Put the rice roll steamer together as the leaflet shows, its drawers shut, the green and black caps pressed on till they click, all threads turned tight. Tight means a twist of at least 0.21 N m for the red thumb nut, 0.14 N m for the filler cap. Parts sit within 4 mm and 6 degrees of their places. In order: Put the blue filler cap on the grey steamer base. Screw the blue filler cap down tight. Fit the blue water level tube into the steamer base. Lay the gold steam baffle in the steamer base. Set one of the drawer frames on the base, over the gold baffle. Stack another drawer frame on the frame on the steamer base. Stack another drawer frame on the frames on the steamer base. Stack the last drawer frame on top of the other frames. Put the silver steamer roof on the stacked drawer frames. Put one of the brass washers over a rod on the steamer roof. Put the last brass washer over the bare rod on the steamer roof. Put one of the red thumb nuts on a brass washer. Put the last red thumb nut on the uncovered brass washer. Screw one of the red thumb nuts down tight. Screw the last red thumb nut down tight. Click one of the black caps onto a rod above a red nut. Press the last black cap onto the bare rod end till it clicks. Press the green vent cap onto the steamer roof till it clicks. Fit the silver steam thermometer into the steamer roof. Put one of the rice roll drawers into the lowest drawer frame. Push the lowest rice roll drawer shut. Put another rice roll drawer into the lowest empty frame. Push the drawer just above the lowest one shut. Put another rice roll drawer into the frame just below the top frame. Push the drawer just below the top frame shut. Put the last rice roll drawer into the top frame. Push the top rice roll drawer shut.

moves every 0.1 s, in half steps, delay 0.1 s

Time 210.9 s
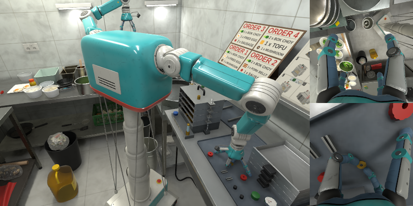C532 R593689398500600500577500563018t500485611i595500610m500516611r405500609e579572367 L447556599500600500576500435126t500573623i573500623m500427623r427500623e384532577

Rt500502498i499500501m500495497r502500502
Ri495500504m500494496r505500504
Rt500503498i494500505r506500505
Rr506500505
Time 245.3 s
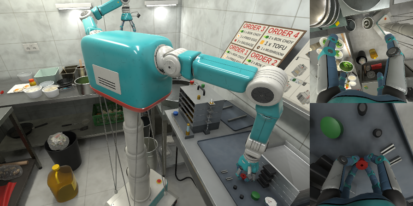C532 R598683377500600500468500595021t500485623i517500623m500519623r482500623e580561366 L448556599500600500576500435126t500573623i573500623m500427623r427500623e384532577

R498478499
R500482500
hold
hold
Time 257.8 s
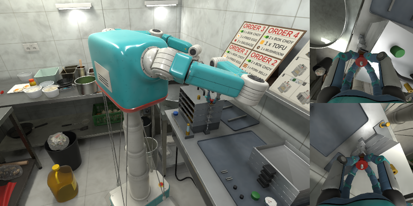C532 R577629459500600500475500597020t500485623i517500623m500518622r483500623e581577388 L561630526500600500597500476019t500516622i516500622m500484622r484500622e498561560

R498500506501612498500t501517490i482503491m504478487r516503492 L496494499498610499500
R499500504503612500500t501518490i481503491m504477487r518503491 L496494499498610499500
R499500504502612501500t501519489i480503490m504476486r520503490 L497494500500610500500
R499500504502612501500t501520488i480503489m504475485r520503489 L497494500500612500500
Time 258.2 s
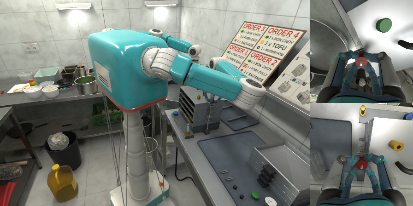C532 R577629459500600500554500584020t500485623i517500623m500518622r482500623e580581388 L561630526501600500548500412019t500516622i516500622m500484622r484500622e498561560

R500500503501612498500t501519488i480503489m504476486r520503489 L497494500500612500500
R500500503501612498500t501519489i481503490m504477487r519503490 L497494500500612500500
R500500503500612500500t501519489i481503490m504477487r519503490e493518502 L497494500500610500500
R500500503500614500500t501519488i481503489m504476486r520503489 L497494500500610500500
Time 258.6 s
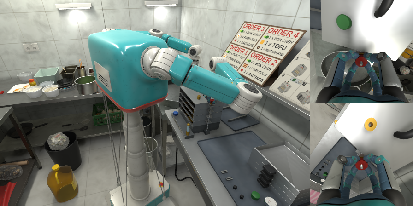C532 R576629459500600500599500516020t500485622i516500623m500518622r482500623e578586388 L561630526500600500466500406019t500516622i516500622m500484622r484500622e498561560

R502500501501612498500t501519488i481503489m504476486r520503489e500500500 L497494500498610499500
R502500501501612498500t501519489i481503490m504476487r520503490 L497494500498612499500
R500500500500612500500t501520488i480503489m504474484r521503488 L497494500500610500500
R500500500502606501500t501520488i479503488m504474484r522503488e490520502 L497494500500608500500
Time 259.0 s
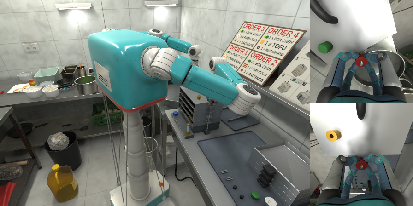C532 R577629460500600500578500438020t500485622i516500622m500519622r482500623e577587389 L561630526501600500408500462019t500516622i516500622m500483622r484500622e498561560

R500500500500566500500t501520488i479503489m504474485r522503488 L497494500500598500500
R498500499500524500500t501520488i480503489m504475485r521503488 L497494500500580500500
Rt501519488i480503489m504475485r521503489 L498494499500546500500
Rt501519488i480503489m504475485r521503489 L498494499500516500500
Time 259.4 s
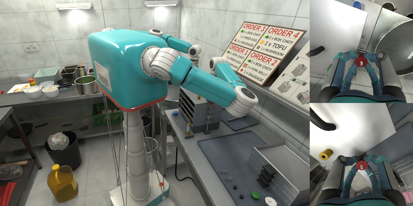C532 R577629460500600500538500408020t500485622i516500623m500519622r482500623e576590389 L561630526500600500405500532019t500516622i516500622m500483622r484500622e498561560

Rt501519488i480503489m504475485r521503489
Rt501519488i480503489m504475485r521503489
Rt501519488i480503489m504475485r521503489
Rt501520488i479503489m504475485r521503489
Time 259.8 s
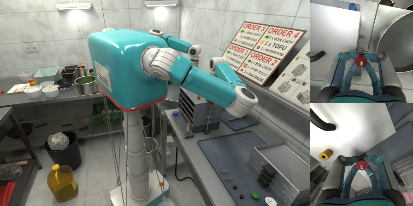C532 R577629460500600500538500408020t500485622i516500623m500519622r482500623e576590389 L561630526500600500408500539019t500516622i516500622m500484622r484500622e498561560

Rt501520488i479503489m504475485r521503489 L498492499
Rt501520488i479503489m504475485r521503489 L497490497
Rt501519488i479503489m504475485r521503489
Rt501519488i480503489m504475485r521503489
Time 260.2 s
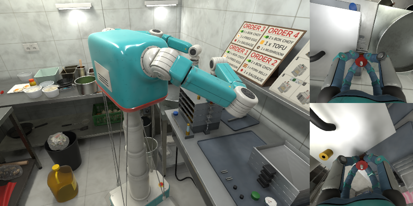C532 R577629460500600500538500408020t500485622i516500623m500519622r482500623e576590389 L561630526500600500408500539019t500516622i516500622m500483622r484500622e498561560

Rt501519488i480503489m504475485r521503489
Rt501519488i480503489m504475485r521503489
R497496497t501519488i480503489m504475485r521503489 L497496497
Rt501519488i480503489m505475485r521503489
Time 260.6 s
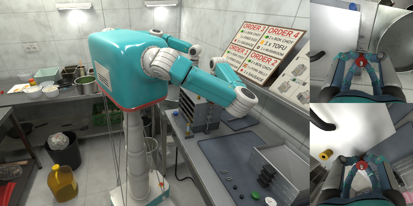C532 R577629460500600500538500408020t500485622i516500623m500519622r482500623e576590389 L561630526500600500408500539019t500516622i516500622m500483622r484500622e498561560

Rt501519488i480503489m505475485r520503489
Rt501519488i480503489m505475485r520503489
R498498499t501512494i487502494m502484492r513502494 Lt500483490i475499484m500526484r526499484
R498500499500498500500t500502499i498500499m501497499r502500499 L498492499500498500500t500497499i495500498m500505498r505500498
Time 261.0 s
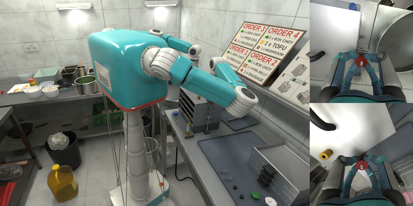C532 R577629460500600500538500408020t500485622i516500623m500519622r482500623e576590389 L561630526500600500408500539019t500516622i516500622m500484622r484500622e498561560

R498500499501494498500t500499500i501500500m500501500r499500500 L498492499500494500500t500501500i501500500m500499500r499500500
R500500497501490498500t500498500i502500500m500502500r498500500 L498492499500490500500t500502500i502500500m500498500r498500500
R500500497500472500500t500497500i503500500m500503500r497500500 L498494499500472500500t500503499i503500499m500497499r498500499
R498500499500434500500t500493500i507500500m500506500r494500500 L498494499502434501500t500506500i506500500m500494500r495500500
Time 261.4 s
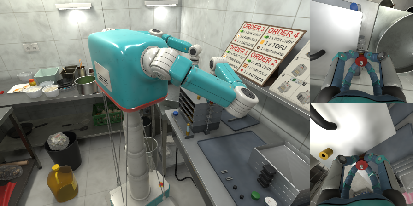C532 R577629460500600500542500409024t500483623i518500623m500521623r480500623e576589389 L561629526500600500406500535024t500518622i518500622m500481623r481500623e498561560

R498498499500404500500t500490500i509500500m500507500r493500500 L498496499502404501500t500508500i508500500m500493500r492500500
R498496499498392499500t500492500i507500500m500504500 L497498500502392501500t500506501i506500501
R498496499500390497500t500496500 L497498500500388500500i504500501r496500501
R498498499500390500500 L497498500500390500500
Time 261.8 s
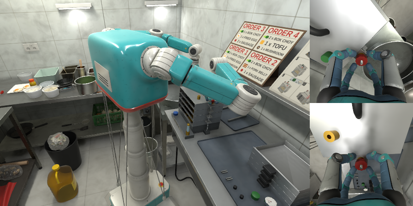C532 R577629460500600500592500461040t500473623i526500623m500527623r474500623e578584388 L561629526500600500407500463039t500526623i525500622m500474623r474500623e498560560

R498498499500390500500 L498498499502390501500
R500496500500390500500 L498498499502390501500
R498496499500388500500 L498498499500388500500
R498498499500390500500 L497498500500390500500m500499501
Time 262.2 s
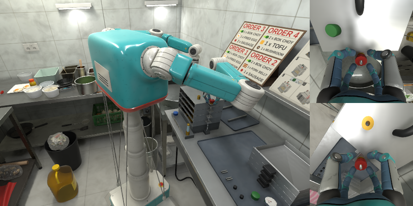C532 R577630460500600500594500533040t500473623i527500623m500527623r473500623e579581388 L561629526500600500456500410040t500527623i527500623m500473623r473500623e498560560

R498498499500390500500 L497498500502390501500
R498496499500390500500 L498496499502390501500
R498498499500388500500 L498496496502390501500
R498498499501388498500 L498498499500390500500
